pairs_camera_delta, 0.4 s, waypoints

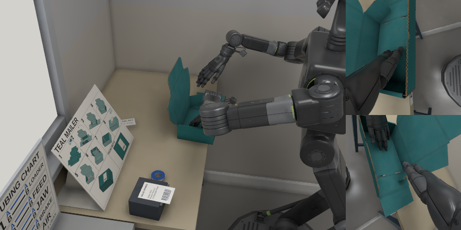R 223 -161 1867, 12 77 63, -88 37 -28, 30, tips 55 104 74, 27 143 97, 4 153 102, -18 145 98, -40 122 85. L 156 95 1678, 9 95 29, 30 25 -92, 30, tips 55 -104 74, 27 -141 100, 4 -158 96, -18 -142 101, -40 -123 85. Base. Camera 1901, 1 -81 -59

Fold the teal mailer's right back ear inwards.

R: position x=-4 y=-19 z=+82 rotation rx=+0.3 ry=-3.2 rz=-1.6 grip=-1 thumb thumb_x=+1 thumb_y=+0 thumb_z=-1 index index_x=+0 index_y=+0 index_z=+0 ring ring_x=+0 ring_y=-1 ring_z=+1 | L: position x=+4 y=+16 z=+1 rotation rx=-5.7 ry=+1.1 rz=-2.1 grip=-16 thumb thumb_x=+0 thumb_y=+0 thumb_z=+0 index index_x=+1 index_y=-2 index_z=-4 middle middle_x=+0 middle_y=+19 middle_z=+19 ring ring_x=+0 ring_y=-1 ring_z=-3 little little_x=+0 little_y=+0 little_z=+0 | base forward=+0 left=+0 turn_left=+0.0
